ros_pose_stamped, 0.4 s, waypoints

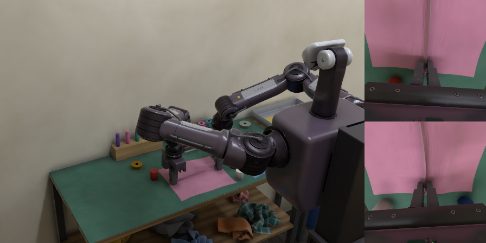R 475 60 14, 0 0 -100, 100 3 0, 6. L 468 271 14, 0 -1 -100, -100 -3 0, 6. Base. Camera -732 922 1038, 76 -43 -49, -47 -88 4
right_pose: {position: {x: 0.4750, y: 0.0599, z: 0.0140}, orientation: {x: -0.695, y: -0.719, z: 0.000, w: 0.001}}
right_gripper: {position: 0.0058}
left_pose: {position: {x: 0.4681, y: 0.2713, z: 0.0140}, orientation: {x: 0.717, y: -0.697, z: 0.002, w: 0.002}}
left_gripper: {position: 0.0059}
base: {forward: 0.0000, left: 0.0000, turn_left: 0.000}

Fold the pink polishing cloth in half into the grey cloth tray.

right_pose: {position: {x: 0.4754, y: 0.0601, z: 0.0150}, orientation: {x: -0.698, y: -0.716, z: 0.000, w: 0.000}}
right_gripper: {position: 0.0008}
left_pose: {position: {x: 0.4678, y: 0.2711, z: 0.0153}, orientation: {x: 0.718, y: -0.696, z: 0.002, w: 0.001}}
left_gripper: {position: 0.0014}
